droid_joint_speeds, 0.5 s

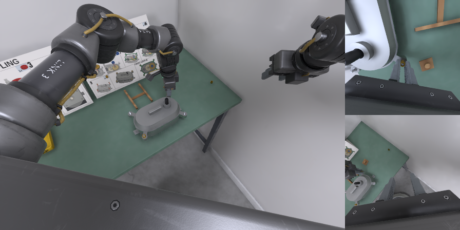R joints 126 35 -117 128 -65 -10 -5, 530 -222 338, 50 5 -86, 10 -100 -1, 41. L joints 89 4 -122 57 -62 16 79, 627 129 78, 0 0 -100, 93 36 0, 12. Torso joints 846. Base. Head 11 57. Camera 118 12 678, 53 10 -84, 19 -98 0

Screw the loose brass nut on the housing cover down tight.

[0.00, 0.00, 0.00, 0.00, 0.00, 0.00, 0.00, 0.63, 0.04, -0.01, -0.13, 0.06, 0.12, 0.06, -1.93, 1.00, 0.001, 0.000, 0.000, 0.000, 0.00, 0.00]
